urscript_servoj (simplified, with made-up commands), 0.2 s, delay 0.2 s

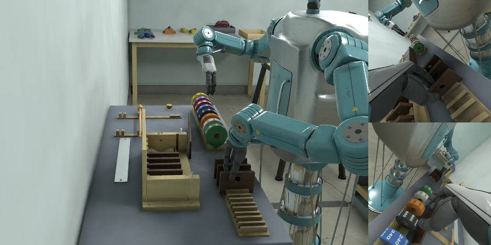R joints -8 65 18 120 105 -91 -65, 293 -343 174, 0 0 -100, -2 100 0, 40, tips 15 19 124, 24 74 125, 6 74 125. L joints 20 65 -43 132 73 -55 -42, 299 187 72, 13 0 -99, -2 100 0, 24, tips 15 -27 125, 24 -66 125, 7 -67 126. Torso joints 383. Base. Camera 531 1236 601, -8 -94 -34, -100 8 3
right: servoj([-0.1351, 1.1376, 0.3162, 2.0974, 1.8383, -1.5947, -1.1300])
right: rq_move(148)
right: set_thumb([0.015, 0.019, 0.124])
right: set_index([0.024, 0.074, 0.125])
right: set_middle([0.006, 0.074, 0.125])
left: servoj([0.3529, 1.1329, -0.7493, 2.3004, 1.2786, -0.9565, -0.7348])
left: rq_move(190)
left: set_thumb([0.015, -0.027, 0.125])
left: set_index([0.024, -0.066, 0.125])
left: set_middle([0.007, -0.067, 0.126])
set_torso([0.383])
set_base([0.000, 0.000, 0.0000])

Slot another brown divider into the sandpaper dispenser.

right: set_thumb([0.015, 0.020, 0.124])
right: set_index([0.024, 0.075, 0.125])
right: set_middle([0.006, 0.075, 0.125])
left: servoj([0.3531, 1.1327, -0.7494, 2.3012, 1.2777, -0.9572, -0.7339])
left: rq_move(222)
left: set_thumb([0.015, -0.033, 0.125])
left: set_index([0.024, -0.062, 0.125])
left: set_middle([0.007, -0.060, 0.126])
set_base([0.000, 0.000, -0.0002])
